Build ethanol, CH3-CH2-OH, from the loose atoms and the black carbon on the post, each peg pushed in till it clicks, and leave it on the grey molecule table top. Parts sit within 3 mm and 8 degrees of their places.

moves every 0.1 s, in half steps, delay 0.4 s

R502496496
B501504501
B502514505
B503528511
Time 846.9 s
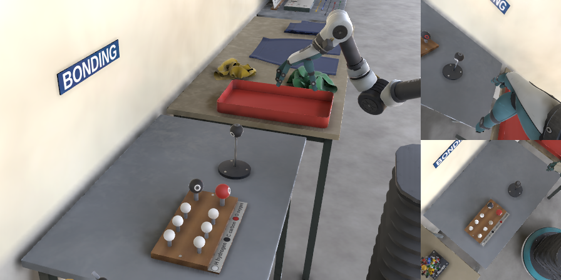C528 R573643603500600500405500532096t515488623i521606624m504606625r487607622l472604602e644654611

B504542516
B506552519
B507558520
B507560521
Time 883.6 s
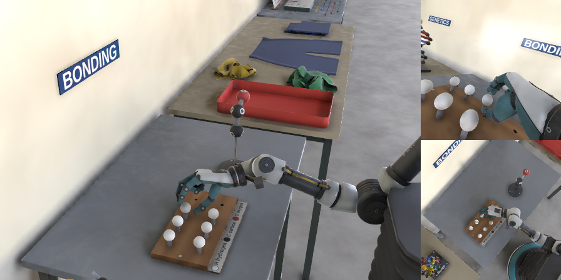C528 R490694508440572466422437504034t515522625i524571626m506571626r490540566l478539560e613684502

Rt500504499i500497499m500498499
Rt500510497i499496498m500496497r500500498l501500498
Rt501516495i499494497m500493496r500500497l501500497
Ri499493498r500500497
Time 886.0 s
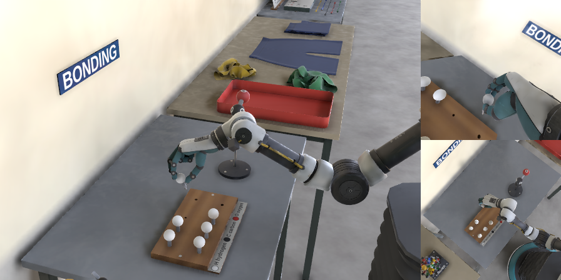C528 R483680524468594487405469509022t516528624i524564625m507565625r490542556l478541551e595670504

R508450568518516473500
R516446570519514471500
R525446569520514472500
R533446566520512472500
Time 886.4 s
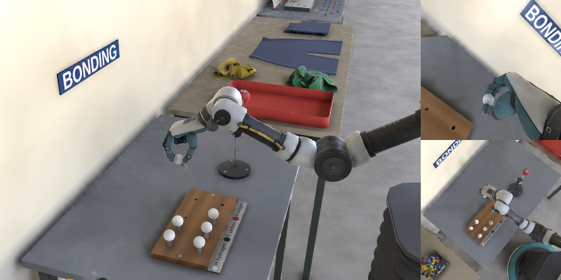C528 R481672541491599504402490519022t516528624i524564625m507565625r490542556l478541551e581651511

R544444562520512472500
R552442558520512472500
R558446548522512472500
R561450541521512476500
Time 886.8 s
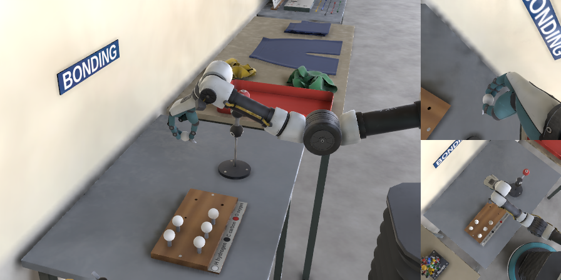C528 R487661557513597518405507529022t516528624i524564625m507565625r490542556l478541551e575636516

R558464526516510483500
R550478516512506488500
R530490506
R510494498501502498500
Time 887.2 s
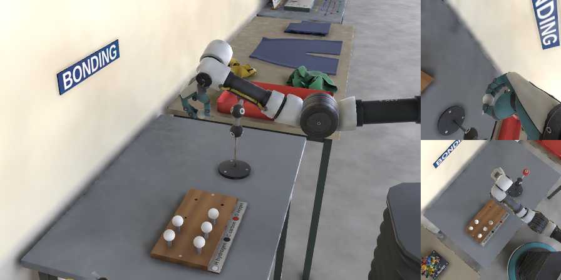C528 R498651568532590529410519539022t516528624i524564625m507565625r490542556l478541551e573629518

hold
R502496496
hold
R509500499502502501500
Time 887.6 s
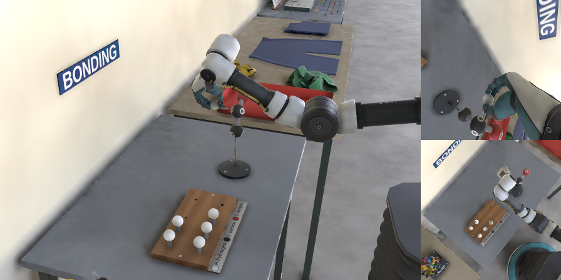C528 R506647572539585534413523544022t516528624i524564625m507565625r490542556l478541551e574632519

R516502502
R519502501500502500500
R517500501
R515500500
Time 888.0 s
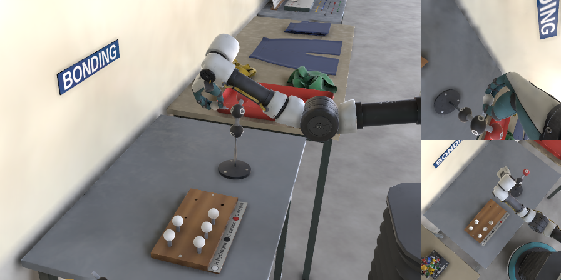C528 R507647572540585534413523545022t516528624i524564625m507565625r490542556l478541551e574632519

R513500501
R509500499
hold
hold
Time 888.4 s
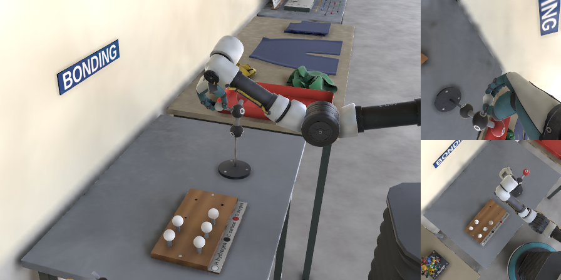C528 R510648573540585533414523545022t516528624i524564625m507565625r490542556l478541551e575635520

hold
R508496497t502523492i498488496m499489496r500501500l500500501
R513498499t503533486i497483493m499484493
R518500499t504534486i497482494
R520500500i497481493m499482493
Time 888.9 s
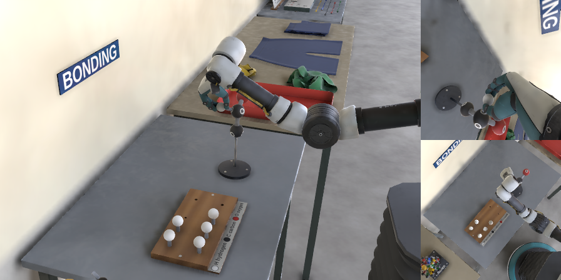C528 R511649573540585533414523545022t516528624i524564625m507565625r490542556l478541551e576637520

R518500499i496480493m499481492l500501499
Rt503530487
hold
R515502500
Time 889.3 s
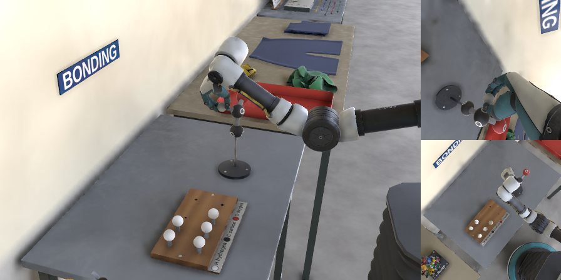C528 R512649573539586533413522545020t516531624i525565626m506567626r490543556l478541552e577640520

R513502499t503527489i497481493m499482493
R503498499t502523491i497482494m499484494
R493494497t502520493i497484495m500485495
R493494497t502519494i497485496
Rt502519494i498486496m500488495
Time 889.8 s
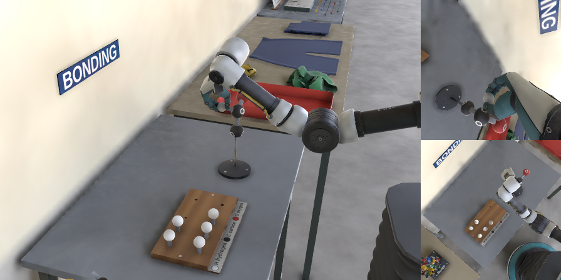C528 R512649573539586534413522545020t516531623i524566626m506567626r490543556l478542551e577640520

Rt502519494i498488496m499489496
Rm499490496
Rt501515496i499492498m500493498
R502494496t500505499i500498499m500498499
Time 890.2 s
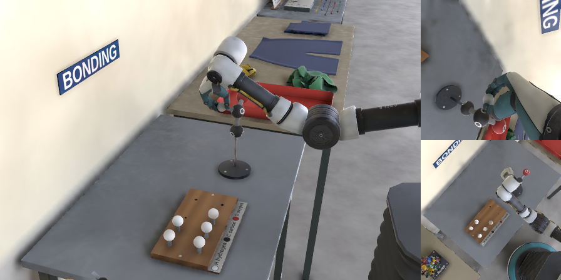C528 R511649573540585533414523545021t516528624i524564626m507565626r490543556l478542551e577638520

R503496497t500499500i500501500m501501500
Rt500497500i500503500m500503500
Rt500496500i500505500m500505500
Rt500491500i499510500m500510500r500498503l501498503
Rt500494500i499508500m500507500r500499503l501497505
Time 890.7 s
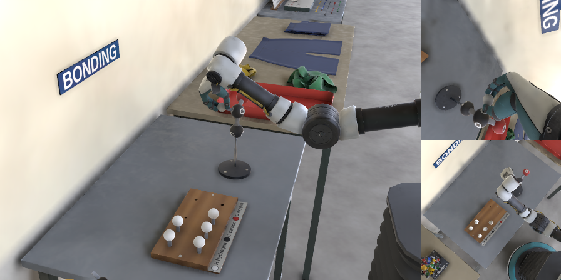C528 R511649573540585533414523545023t515527625i524565626m506566626r490543556l478542551e576638520

Ri500504500r500498507l500499503
R502494496r500500504l500499505
R488478488497498501500m500499500r500500504
R471464477495494502500t500501500r500500502l501499504
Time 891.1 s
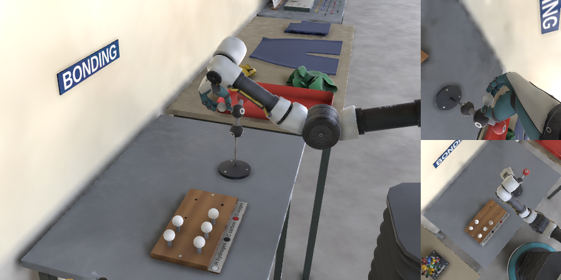C528 R511649573540585533414523545038t515520625i524573626m506574626r490542558l478541552e576638520

R454474466489488506500t500501500r500500502
R444498457480482511500
R443514455478478517500r500499501
R448524452477480519500r500499501
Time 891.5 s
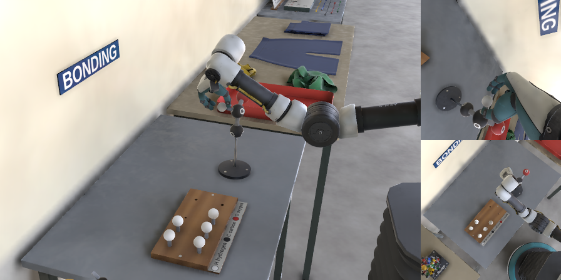C528 R508645571539586532413523543040t515519625i524575626m506574626r490541564l478539558e574633519

R456532449476482520500
R461536447476482522500
R466540447477482525500
R471540445477484525500
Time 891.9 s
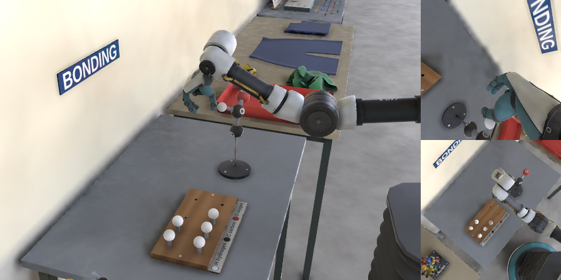C528 R497647563528593524407521529040t515519625i524575626m506574626r490541565l479539559e573628518

R479542441477482523500
R485540442479482524500
R493540443479482524500
R499542439479482524500
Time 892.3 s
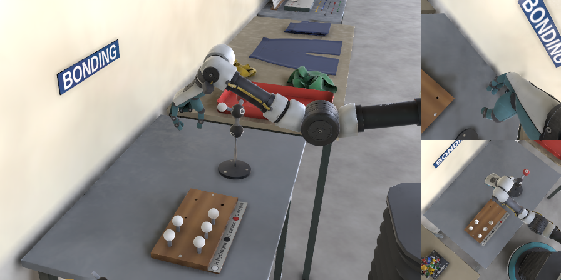C528 R488656551510599510401509514040t515519625i524575626m506574626r490540566l479539560e574634517

R504540439481480525500
R511536437481480525500
R515534437481480525500
R517532438484480524500
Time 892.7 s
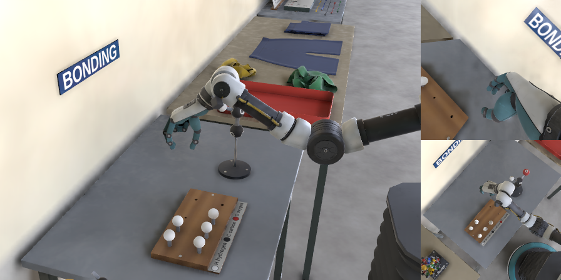C528 R484667536491599492400490498040t515519625i524575626m506574626r490540566l479539560e581651516

R522530438484478524500
R522528438482478523500
R521528439481480525500
R518528440482482527500
